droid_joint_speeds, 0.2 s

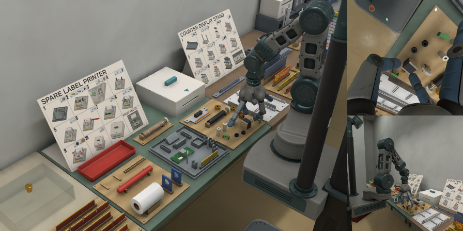R joints 74 -84 -2 148 6 35 17, 318 -150 88, -1 -8 -100, 98 -18 0, 30, tips 0 -25 157, 124 0 138, 0 25 158, -124 0 138. Torso joints 578. Base. Camera -374 1217 1130, 51 -64 -58, -77 -64 2

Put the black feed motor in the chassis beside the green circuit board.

[-0.04, 0.12, 0.14, -0.11, 0.00, -0.03, -0.08, 0.72, 0.000, -0.040, 0.005, 0.000, 0.000, 0.000, 0.000, 0.040, -0.001, 0.000, 0.000, 0.000, 0.000, 0.000, 0.000, 0.00]
